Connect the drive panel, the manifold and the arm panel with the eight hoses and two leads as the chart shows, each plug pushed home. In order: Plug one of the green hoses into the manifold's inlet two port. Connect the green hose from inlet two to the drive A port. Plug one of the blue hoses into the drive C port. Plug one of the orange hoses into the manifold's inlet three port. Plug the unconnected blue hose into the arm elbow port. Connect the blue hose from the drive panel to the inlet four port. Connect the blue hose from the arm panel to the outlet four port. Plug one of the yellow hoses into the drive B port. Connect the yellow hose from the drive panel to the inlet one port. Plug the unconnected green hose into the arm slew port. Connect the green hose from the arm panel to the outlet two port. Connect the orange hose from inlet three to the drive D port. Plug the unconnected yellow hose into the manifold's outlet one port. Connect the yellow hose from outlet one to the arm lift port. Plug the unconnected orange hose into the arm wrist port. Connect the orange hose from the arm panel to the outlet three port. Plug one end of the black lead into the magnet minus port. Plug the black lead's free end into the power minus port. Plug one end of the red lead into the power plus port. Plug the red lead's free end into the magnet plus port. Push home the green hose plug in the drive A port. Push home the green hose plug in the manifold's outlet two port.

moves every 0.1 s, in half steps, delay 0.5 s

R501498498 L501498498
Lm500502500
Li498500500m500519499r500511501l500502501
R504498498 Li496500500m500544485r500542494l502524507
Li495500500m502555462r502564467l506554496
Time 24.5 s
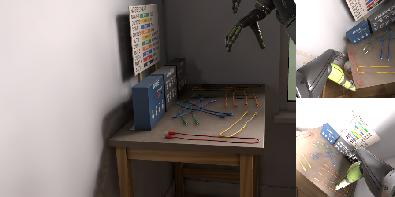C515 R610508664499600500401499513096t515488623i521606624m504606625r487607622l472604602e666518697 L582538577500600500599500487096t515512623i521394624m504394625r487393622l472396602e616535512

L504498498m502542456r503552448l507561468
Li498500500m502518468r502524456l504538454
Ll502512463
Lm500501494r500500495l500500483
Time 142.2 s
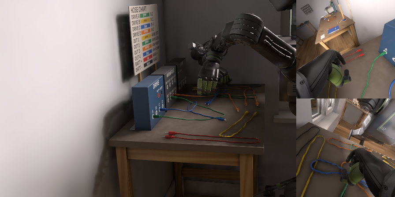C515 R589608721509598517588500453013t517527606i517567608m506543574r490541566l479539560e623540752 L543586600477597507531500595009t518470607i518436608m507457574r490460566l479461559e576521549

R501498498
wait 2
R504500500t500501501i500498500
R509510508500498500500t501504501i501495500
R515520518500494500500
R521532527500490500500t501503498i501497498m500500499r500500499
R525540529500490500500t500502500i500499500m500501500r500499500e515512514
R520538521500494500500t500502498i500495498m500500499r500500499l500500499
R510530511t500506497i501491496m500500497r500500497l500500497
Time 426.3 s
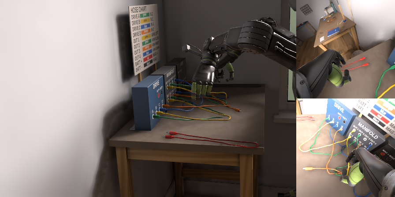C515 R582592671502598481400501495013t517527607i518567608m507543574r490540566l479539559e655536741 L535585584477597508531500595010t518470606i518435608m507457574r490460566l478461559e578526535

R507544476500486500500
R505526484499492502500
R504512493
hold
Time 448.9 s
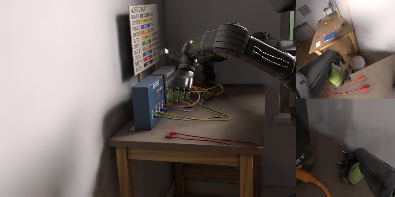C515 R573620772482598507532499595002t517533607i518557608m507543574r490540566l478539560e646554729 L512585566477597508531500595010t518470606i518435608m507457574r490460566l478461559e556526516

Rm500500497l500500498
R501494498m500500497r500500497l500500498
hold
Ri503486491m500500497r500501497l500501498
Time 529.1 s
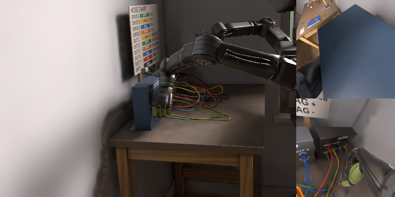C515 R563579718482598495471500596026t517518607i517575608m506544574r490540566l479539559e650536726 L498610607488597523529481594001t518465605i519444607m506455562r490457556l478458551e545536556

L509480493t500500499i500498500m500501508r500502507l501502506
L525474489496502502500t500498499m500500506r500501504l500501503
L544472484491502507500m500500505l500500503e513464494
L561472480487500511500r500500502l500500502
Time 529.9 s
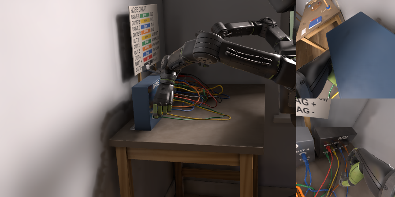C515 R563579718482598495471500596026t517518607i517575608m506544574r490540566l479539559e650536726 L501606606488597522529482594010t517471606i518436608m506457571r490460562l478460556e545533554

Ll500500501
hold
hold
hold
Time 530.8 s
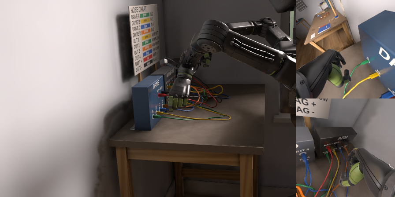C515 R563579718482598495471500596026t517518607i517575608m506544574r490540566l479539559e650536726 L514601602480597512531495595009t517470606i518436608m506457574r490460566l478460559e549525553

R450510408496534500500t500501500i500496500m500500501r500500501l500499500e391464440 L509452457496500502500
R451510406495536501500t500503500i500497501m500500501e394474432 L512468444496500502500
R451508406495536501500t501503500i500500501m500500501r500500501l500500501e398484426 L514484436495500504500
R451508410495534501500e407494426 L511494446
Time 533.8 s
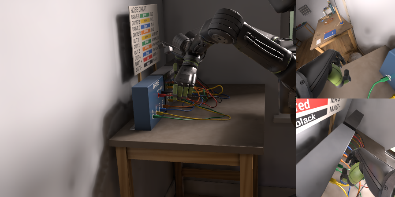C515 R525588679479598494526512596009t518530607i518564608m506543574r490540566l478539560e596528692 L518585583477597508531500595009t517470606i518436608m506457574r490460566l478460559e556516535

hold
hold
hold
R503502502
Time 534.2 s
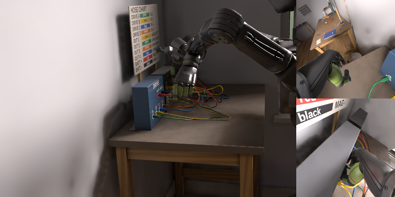C515 R523593679479597493525512596008t518530607i518563607m506543574r490540566l478539560e593531691 L518585583477597508531500595009t517470606i518436608m506457574r490460566l478460559e556516535

R503504502
hold
hold
hold
Rt500505500i501495500
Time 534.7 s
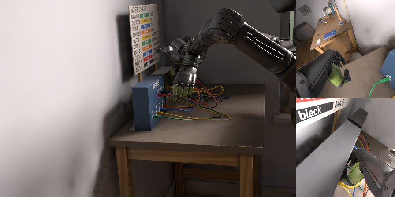C515 R522593679479597494525512596008t518530607i518563608m506543574r490540566l478539560e593531691 L518585583477597508531500595009t517470606i518436608m506457574r490460566l478460559e556516535

hold
Ri501495500
Rt500498500i500495500
R503498502i500495500
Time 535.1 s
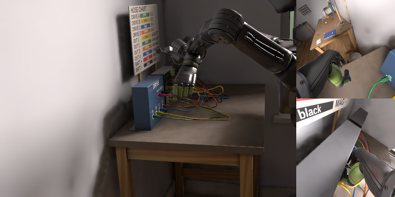C515 R523593679479597494525512596008t518530607i518563608m506543574r490540566l478539560e593532691 L518585583477597508531500595009t517470606i518436608m506457574r490460566l478460559e556516535

Rt500502498i500497498r500500499l501500499
Rt501510495i502494495m500500498r500500497l501500498
Rt501516492i502490492m500500497l501500497
Ri502488492m500500497r500500497
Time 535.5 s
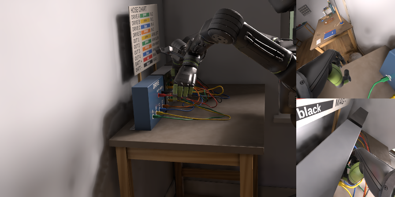C515 R523594679479597494525512596003t518533607i519559608m506543574r490540566l478539560e593532691 L518585583477597508531500595009t517470606i518436608m506457574r490460566l478460559e556516535

Rt502515493i503487493m500500497r500500497l501500497
Rm500500497r500500497
Rm500500497r500500497l500500498
Ri503487492m500500497r500500497l500500498
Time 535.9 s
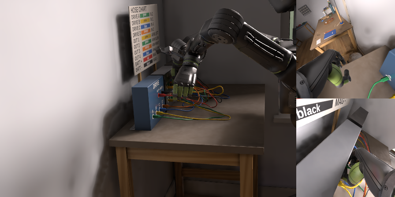C515 R523594679479597493525512596001t518533606i519556607m506543573r490540565l479539559e593532691 L518585583477597508531500595009t517470606i518436608m506457574r490460566l478460559e556516535

R503498499500504500500
R504496498499512497500m500500497r500501497l500501498
R503496495499514497500
R500498496
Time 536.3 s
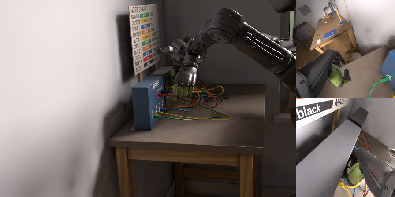C515 R523594679479597493526512596000t518534606i519556607m506543569r490540561l479540555e593532691 L518585583477597508531500595009t517470606i518436608m506457574r490460566l478460559e556516535

R500498500m500501498r500501499l500501499
R499498502
R497498501
R497498501500500500500m500501499r499501499l500501499
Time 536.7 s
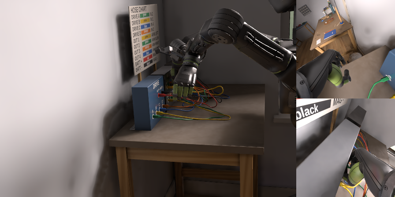C515 R523594679479598494531512594000t518534606i519556607m506544566r490540558l479540553e592532690 L518585583477597508531500595009t517470606i518436608m506457574r490460566l478460559e556516535

hold
hold
R498498499
R496498500
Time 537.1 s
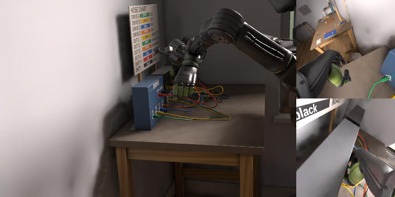C515 R523594679480598495533512594001t517535606i519556607m506544563r490541557l478541552e592532689 L518585583477597508531500595009t517470606i518436608m506457574r490460566l478460559e556516535

R494498499
R494498499
R493498500
hold
R493498500
hold
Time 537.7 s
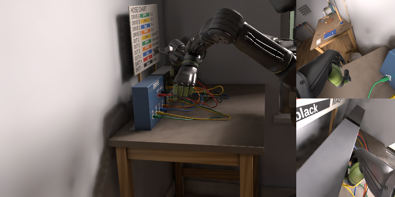C515 R522594679480598495533512594001t517535606i519556607m506545563r490542556l478542551e591533689 L518585583477597508531500595009t517470606i518436608m506457574r490460566l478460559e556516535

hold
R499500497
R506500494
hold
R505498496
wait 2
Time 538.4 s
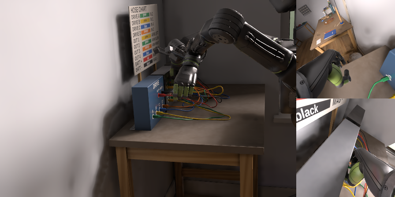C515 R522594679480598495533512594001t516535606i519556607m506545563r490542556l478542551e591533689 L518585583477597508531500595009t517470606i518436608m506457574r490460566l478460559e556516535

R502498497t501511495i502489494r500501500
R501498498501500503500t501504498i501496498
Rt500499500i500501500r500499500
Rt500496501i499503500r500499500
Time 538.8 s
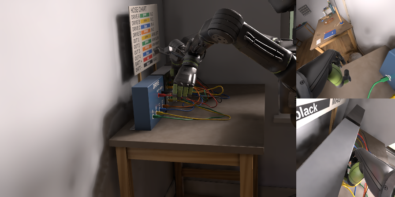C515 R522594678479598495533512594001t518535606i519556607m506545563r490542556l478542551e591532689 L518586583477597508531500595009t517470606i518436608m506457574r490460566l478460559e556516535

R501496498t500494501i499504499
R503494499499500497500t500494500i499506500m500499505r500499504l501498502
R504486500t500499500i499506500m500498507l500499503
R510480499i500503500m500499508r500499507l500499504
R525474494503498502500m500500506l500499503
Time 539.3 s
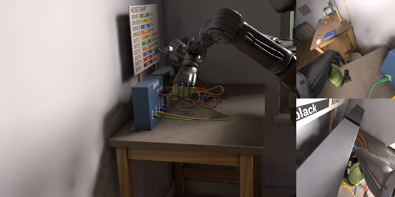C515 R522594678478597495533512594002t518534606i519557608m506545563r490542556l478542551e592532689 L518585583477597508531500595009t517470606i518436608m506457574r490460566l478460559e556516535

R543470486506498501500i500499500m500500505r500500504l501497504
R561472480508498502500r500500502l501498503
R567476477510498503500r500500502l501499503e531464511
R552482482508500502500r500500502
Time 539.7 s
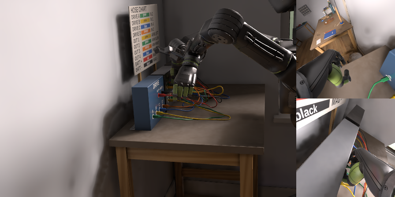C515 R523593678480598495533512594011t518528607i518564608m506544567r490541559l478541553e592532689 L518585583477597508531500595009t517470606i518436608m506457574r490460566l478460559e556516535

R531488491504500500500
R514494496l500501501
hold
hold
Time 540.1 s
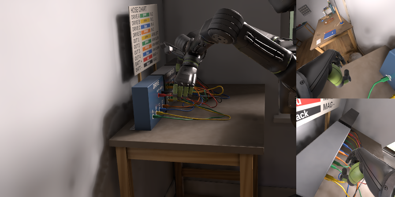C515 R531587675478598498531509595009t518530607i518564608m506543574r490540564l479538557e596527692 L518585583477597508531500595009t517470606i518436608m506457574r490460566l478460559e556516535

hold
hold
hold
R511494509t499494500i499506500 Lt499506500i499494500
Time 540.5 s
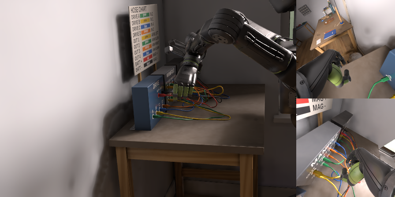C515 R539585673477597502531505595009t518530607i518564608m506543574r490540566l479539559e600523693 L518585583477597508531500595009t517470606i518436608m506457574r490460566l478460559e556516535

R525490521502500501500t499490501i499511500 Lt499509499i498489500
R544482540t499490501 Lt499510500
R558478555502500501500t499493500
R565474564504500500500t499497499
R567474567504500500500
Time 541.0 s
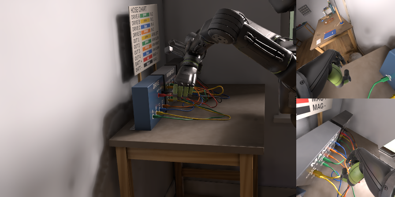C515 R539585673477597502531505595009t518530607i518564608m506543574r490540566l479539560e600523693 L518585583477597508531500595009t517470606i518436608m506457574r490460566l478460559e556516535

R569474568504500500500 Lt500501500
R570474567e582500546
R566474562503502499500
R560474559504502500500
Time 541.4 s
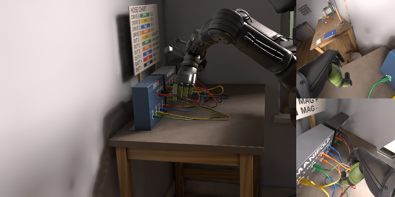C515 R547582681476597503531504595025t517519608i517575608m506543574r490540566l479539560e608521701 L518585583477597508531500595024t516480606i516425608m506457574r490460566l478460559e556516535

R546482544
R530488527
R513492513
R503496502
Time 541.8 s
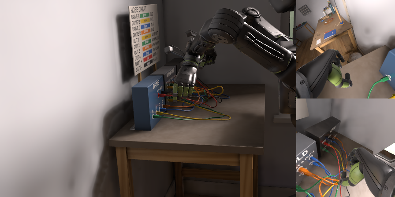C515 R561577696476597506530502595026t516519607i517575608m506543574r490540566l479539560e626521712 L518585583477597508531500595026t516481606i516425608m506457574r490460566l478460559e556516535

hold
hold
hold
hold
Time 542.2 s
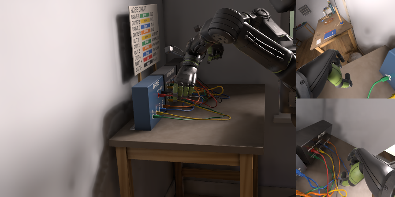C515 R571573706475597507531501595026t516519607i517575608m506543574r490540566l479539560e639523719 L518585583477597508531500595026t516481606i516425608m506457574r490460566l478460559e556516535

hold
R502496497
L500498496
hold
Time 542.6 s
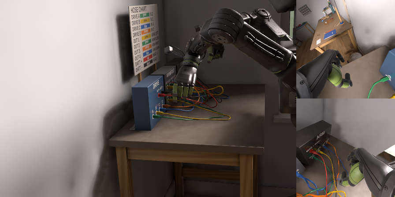C515 R572573707476597508531500595026t516519607i517575608m506543574r490540566l479539560e639524719 L518585583477597508531500595026t516481606i516425608m506457574r490460566l478460559e556516535

hold
hold
hold
hold
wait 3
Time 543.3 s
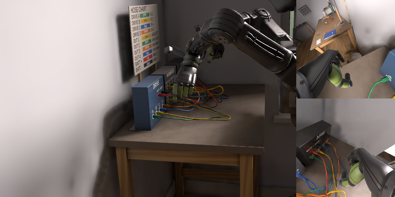C515 R572573707476597508531500595026t516519607i517575608m506543574r490540566l479539560e639523719 L518585583477597508531500595026t516481606i516425608m506457574r490460566l478460559e556516534

hold
hold
hold
hold
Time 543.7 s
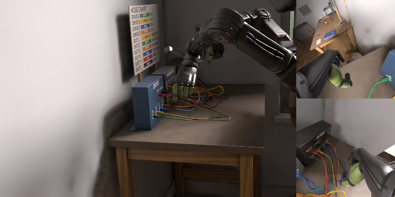C515 R572573707476597508531500595026t516519607i517575608m506543574r490540566l479539560e639523719 L518585583477597508531500595026t516481606i516425608m506457574r490460566l478460559e556516534

hold
hold
hold
hold
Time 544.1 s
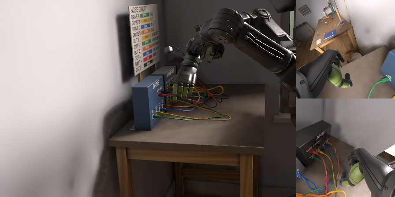C515 R572573707476597508531500595026t516519607i517575608m506543574r490540566l479539560e639523719 L518585583477597508531500595026t516481606i516425608m506457574r490460566l478460559e556516534

done
